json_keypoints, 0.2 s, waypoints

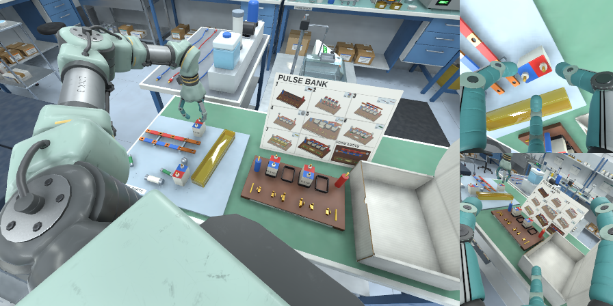R 279 -275 332, 52 84 -12, 84 -53 -11, 142, tips 0 -82 147, 71 41 147, -71 41 147. L 484 542 109, 1 -1 -100, 95 33 1, 57, tips 0 37 146, 32 -18 147, -31 -18 147. Base. Head 39 51. Camera 83 48 630, 49 39 -78, 62 -78 0
{"right": {"points": [216.2, -376.2, 346.3, 211.1, -231.6, 341.0, 346.9, -318.3, 323.5], "thumb": [0.0, -81.8, 146.7], "index": [70.7, 40.8, 146.7], "middle": [-70.7, 40.8, 146.7]}, "left": {"points": [483.1, 543.2, 229.1, 520.4, 555.1, 109.3, 447.6, 529.9, 108.9], "thumb": [0.0, 36.8, 146.2], "index": [31.7, -18.2, 146.8], "middle": [-31.2, -18.4, 146.6]}, "base": [0.0, 0.0, 0.000], "head": [0.674, 0.893]}

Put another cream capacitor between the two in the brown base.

{"right": {"points": [216.6, -376.9, 345.7, 211.5, -232.3, 340.5, 347.3, -318.9, 323.0]}, "left": {"points": [486.2, 539.3, 199.1, 523.5, 551.2, 79.3, 450.7, 526.0, 78.9], "thumb": [0.0, 36.9, 146.2], "index": [31.3, -18.7, 146.7], "middle": [-31.2, -17.5, 146.5]}, "base": [0.3, -0.3, -0.001], "head": [0.661, 0.889]}
